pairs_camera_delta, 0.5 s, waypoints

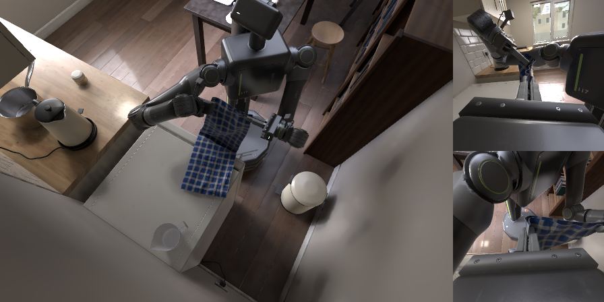R -61 -198 996, 41 -20 89, 88 34 -33, 2. L 97 -136 966, -89 -41 20, 45 -71 54, 3. Camera 1103, 1 -40 -92

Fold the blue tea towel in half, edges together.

R: position x=-1 y=+19 z=+44 rotation rx=+0.0 ry=-0.1 rz=+0.0 grip=-2 | L: position x=+0 y=+18 z=+43 rotation rx=-0.1 ry=+0.0 rz=+0.1 grip=-3
